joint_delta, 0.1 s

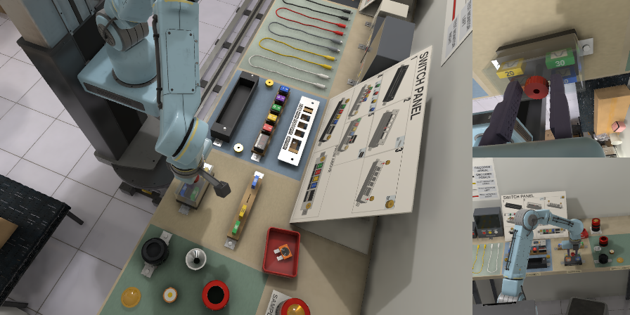R joints 18 37 -37 98 9 62 100, 443 -352 71, 0 0 -100, -3 -100 0, 34. Torso joints 469. Camera 619 -590 715, -14 46 -88, 93 37 4

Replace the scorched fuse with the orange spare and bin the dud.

R550485587488438487283500
